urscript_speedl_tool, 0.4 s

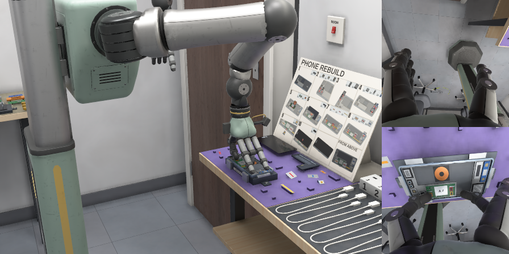R 131 596 1324, 3 100 -6, 40 -7 -92, 55, tips 0 -36 133, 23 103 129, 0 36 136, -23 101 131. L -112 377 1776, 0 100 0, 40 0 -92, 126, tips 0 76 145, 23 -74 147, 0 -74 147, -23 -74 147. Base. Camera 632, -2 34 94, 100 4 0

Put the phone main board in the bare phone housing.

speedl(in_tool([0.001, 0.000, 0.007, 0.00, 0.00, 0.00]), a=5) # right
rq_move(143) # right
set_thumb([0.000, 0.000, 0.000]) # right
set_index([0.000, 0.000, 0.000]) # right
set_middle([0.000, 0.000, 0.000]) # right
set_ring([0.000, 0.000, 0.000]) # right
speedl(in_tool([-0.001, -0.001, 0.000, 0.00, 0.00, 0.00]), a=5) # left
rq_move(0) # left
set_thumb([0.000, 0.000, 0.000]) # left
set_index([0.000, 0.000, 0.000]) # left
set_middle([0.000, 0.000, 0.000]) # left
set_ring([0.000, 0.000, 0.000]) # left
set_base([0.000, 0.000, 0.000])
